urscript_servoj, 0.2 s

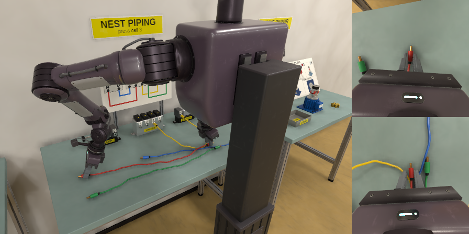R joints 76 22 -132 109 -69 -38 92, 312 -194 23, 17 -32 -93, -98 -5 -17, 19. L joints 74 54 -123 93 -55 -35 25, 404 405 15, 12 41 -91, 96 -28 0, 12. Torso joints 893. Base. Camera -472 514 702, 75 -48 -46, -54 -84 1
servoj([1.3281, 0.3893, -2.3024, 1.9030, -1.2008, -0.6607, 1.5988]) # right
rq_move(211) # right
servoj([1.2929, 0.9475, -2.1429, 1.6259, -0.9611, -0.6071, 0.4378]) # left
rq_move(227) # left
set_torso([0.893])
set_base([0.000, 0.000, 0.0000])

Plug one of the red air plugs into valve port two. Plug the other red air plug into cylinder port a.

servoj([1.3482, 0.3761, -2.2723, 1.9567, -1.2774, -0.6480, 1.6766]) # right
rq_move(210) # right
servoj([1.2929, 0.9499, -2.1440, 1.6268, -0.9577, -0.6072, 0.4354]) # left
rq_move(255) # left
set_base([0.000, 0.000, -0.0001])
